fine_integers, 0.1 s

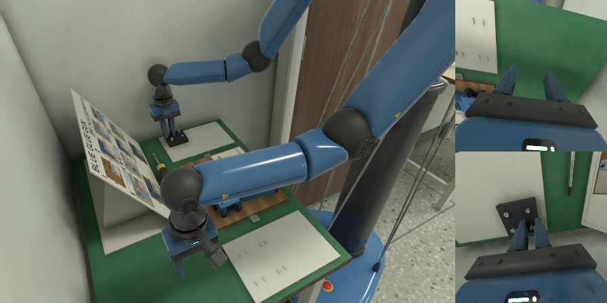R 542 -369 817, 0 0 -100, 100 10 0, 18. L 608 202 862, 0 0 -100, 99 11 0, 56. Base. Camera 660 542 1432, -28 -73 -62, -93 37 -1
54159,-36872,81722,-21076,-23265,-15,1787,60754,20229,86227,-20895,-23423,1,5601,0,0,0

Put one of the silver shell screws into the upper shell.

54187,-36897,81738,-21082,-23273,-25,0,60764,20213,86231,-20891,-23421,2,5601,-7,3,-1
